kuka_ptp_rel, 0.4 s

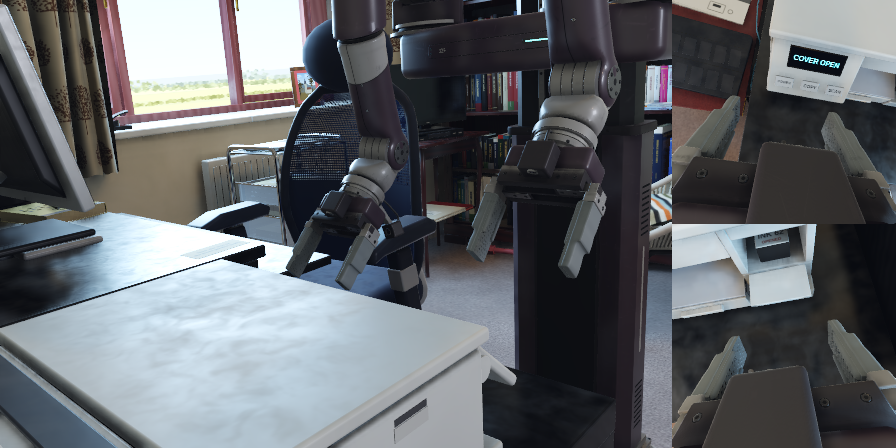R joints -15 58 60 80 12 -63 5, 424 -133 752, 72 0 -70, 1 -100 1, 94. L joints 0 41 56 99 0 -57 0, 426 186 827, 66 -1 -75, 0 -100 1, 94. Torso joints 775. Camera 989 486 1020, -68 -70 -23, -70 71 -8

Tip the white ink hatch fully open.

END
